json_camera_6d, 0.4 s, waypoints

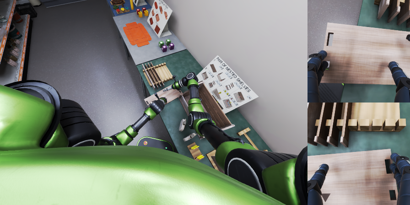R 158 -143 959, -30 0 95, 84 -46 27, 126, tips 0 -72 146, 12 71 147, -12 71 147. L 33 -5 904, -20 -3 98, 86 -48 16, 125, tips 0 72 146, 12 -71 147, -12 -71 147. Base. Camera 861, 0 -42 -91
{"right": {"position": [0.158, -0.143, 0.959], "rotation": [-0.441, -0.887, -0.136, 0.845, -0.461, 0.272], "gripper": 0.126, "thumb": [0.000, -0.072, 0.146], "index": [0.012, 0.071, 0.147], "middle": [-0.012, 0.071, 0.147]}, "left": {"position": [0.033, -0.005, 0.904], "rotation": [-0.467, -0.876, -0.117, 0.862, -0.481, 0.162], "gripper": 0.125, "thumb": [0.000, 0.072, 0.146], "index": [0.012, -0.071, 0.147], "middle": [-0.012, -0.071, 0.147]}, "base": [0.000, 0.000, 0.000]}

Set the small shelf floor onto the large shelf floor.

{"right": {"position": [0.157, -0.138, 0.970], "rotation": [-0.441, -0.887, -0.136, 0.844, -0.461, 0.272], "gripper": 0.126, "thumb": [0.000, -0.072, 0.146], "index": [0.012, 0.071, 0.147], "middle": [-0.012, 0.072, 0.147]}, "left": {"position": [0.034, -0.001, 0.911], "rotation": [-0.467, -0.879, -0.097, 0.865, -0.477, 0.155], "gripper": 0.125, "thumb": [0.000, 0.071, 0.146], "index": [0.012, -0.071, 0.147], "middle": [-0.012, -0.071, 0.147]}, "base": [0.000, 0.000, 0.000]}
